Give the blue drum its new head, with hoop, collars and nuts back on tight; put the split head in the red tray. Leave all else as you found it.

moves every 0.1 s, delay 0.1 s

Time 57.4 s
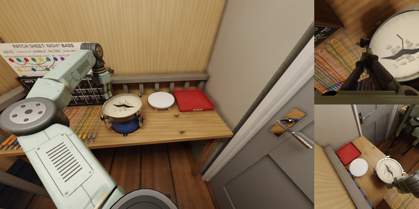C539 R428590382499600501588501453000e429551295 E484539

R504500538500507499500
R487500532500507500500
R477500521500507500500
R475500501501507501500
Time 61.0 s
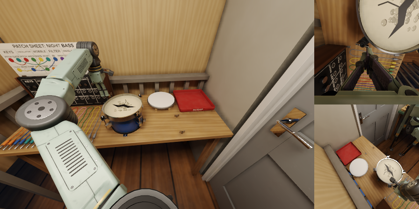C539 R423589381499600501517501401000e428552294 E484539

R533500520499507499500
R519500530500507499500
R503500531500507499500
R486500520500507500500
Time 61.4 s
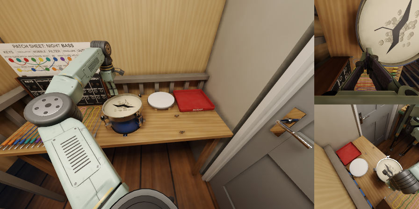C539 R433589391500600500505500400000e437552304 E484539

R478500508500509500500
R481494500501521501500
R490490497501534501520
R496492489501542500500
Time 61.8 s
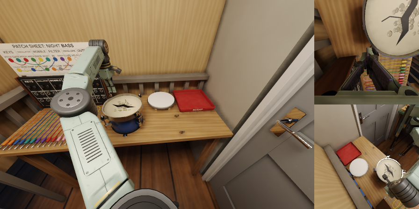C539 R427587392500600500483500401000e440552307 E484539

R495496481500540500500
R494499483500527500500
hold
hold
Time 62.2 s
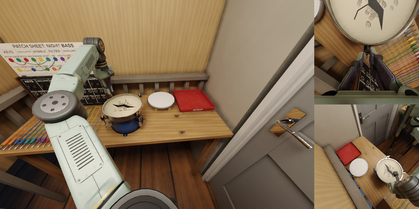C539 R425586387500600501442501419020e434552301 E484539

hold
hold
hold
R500503500500504500500
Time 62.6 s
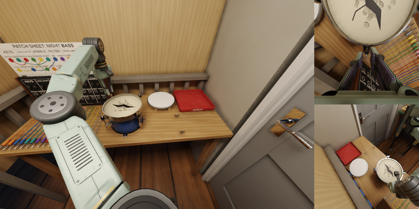C539 R425586387500600500442500419020e434552301 E484539

R500506500500508500500
R500507500500510500500
R500506500500510500480
R500504500
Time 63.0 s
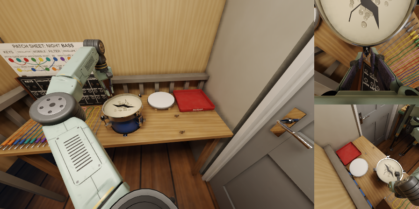C539 R425588387500600500432500427019e433553300 E484539

R500503500
hold
hold
hold
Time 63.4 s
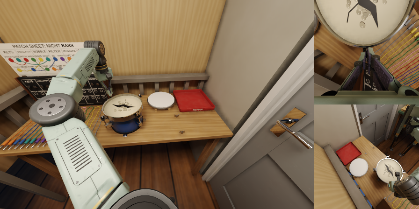C539 R425589387500600500431500428004e433553300 E484539

hold
hold
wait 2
R500500500500497500500
R500500500500479500500
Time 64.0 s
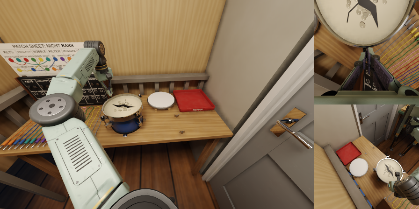C539 R425589387500600500431500428003e433553300 E484539

R500499500500458500500
R500499500500447500500
R500498500500445500500
R500498500500445500500
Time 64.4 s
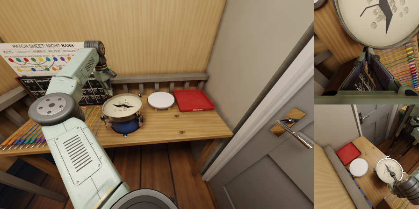C539 R425589387500600500481500402003e433552300 E484539

R500497500500447500500
R500496500500466500500
R500497500
R500499500500498500500
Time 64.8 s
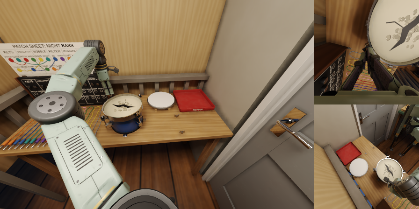C539 R425588387500600500540500408003e434551300 E484539

hold
hold
R501491500
R504483499
R517482496500501500500
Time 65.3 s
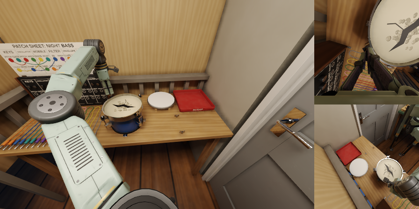C539 R426585387500600500540500409003e435549301 E484539

R532486493500503500500
R548492491500504500500
R560497489500505500500
R567500487499506499500
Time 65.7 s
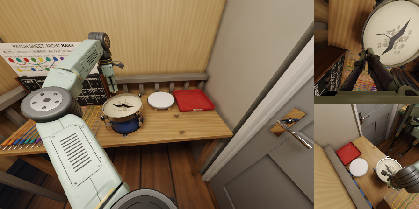C539 R441580384499600501537501407003e434546297 E484539

R567500486499506499500
R566500487500505499500
R567500487500505499500
R567501487499506499500
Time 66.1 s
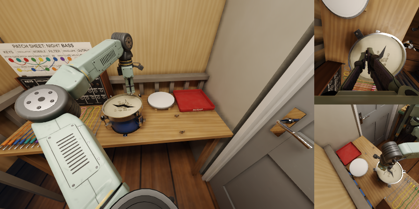C539 R468581379499600501529501404003e436544298 E484539

R567503487499506499500
R567509488500506500500
R564517488500505500500
R558529489500505499500
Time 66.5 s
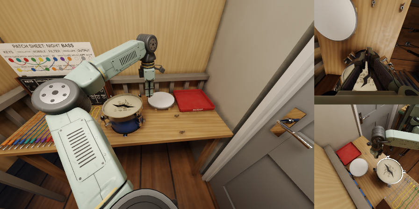C539 R498584373499600500520500402003e443543305 E484539

R555539490500505499500
R551544491500504499500
R550545490500504499500
R547545491500504499500
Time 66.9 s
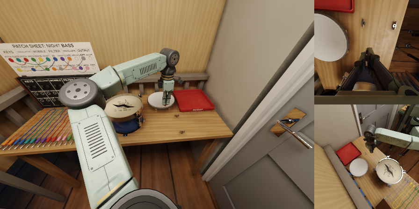C539 R518599369499600500515500401003e450549313 E484539

R543544491500504499500
R530536494
R519529496500501500500
R509523499
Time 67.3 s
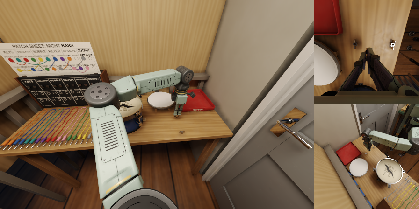C539 R533615366500600500510500401003e457556320 E484539

R506522499500501500500
R502519500
R500516500
R499510500
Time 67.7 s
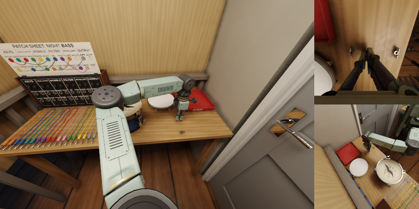C539 R536625366500600500510500400003e457560321 E484539

hold
hold
R500500500500500500512
hold
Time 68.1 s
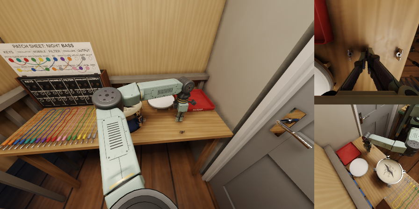C539 R535626366500600500510500400003e457560321 E484539

hold
hold
hold
hold
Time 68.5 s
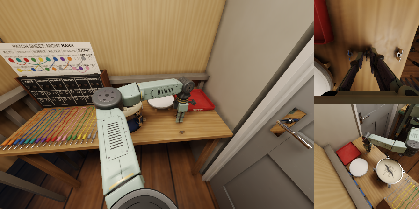C539 R536626366500600500509500400018e457560321 E484539

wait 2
R500493500
R498483500500499500503
R489470497500494500500
R479460493500489500500
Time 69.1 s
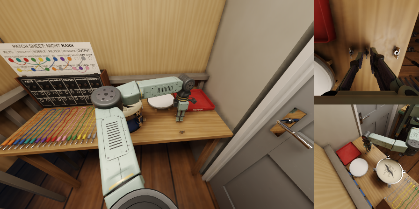C539 R533617365500600500515500401021e456557319 E484539

R466457489500483500500
R459459486500479500500e468483473
R454461485500477500500e465492472
R453461484500476500500
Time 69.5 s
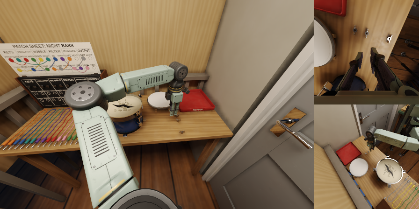C539 R518602360500600501539501408021e444550309 E484539

R451462484499475500500
R450464483499474500500
R447471482499473500500
R446479482499472501500
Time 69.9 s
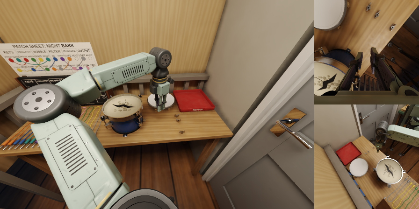C539 R498588353501600501569500428021e432543293 E484539

R446488482499472501500
R451495484499475500500
R463499488499481500500
R477500493500488500500
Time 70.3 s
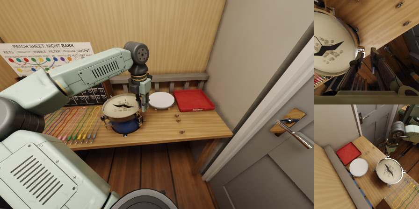C539 R479584347501600500590500456021e423541277 E484539

R490500497
hold
hold
hold
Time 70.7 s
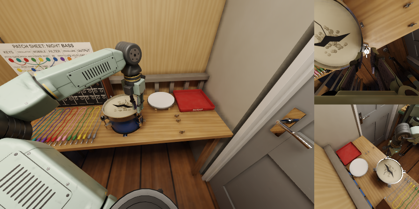C539 R476584346500600501592500460021e422540274 E484539

R491505507499497500479
R482510512499495500500
R485514510
R493513501
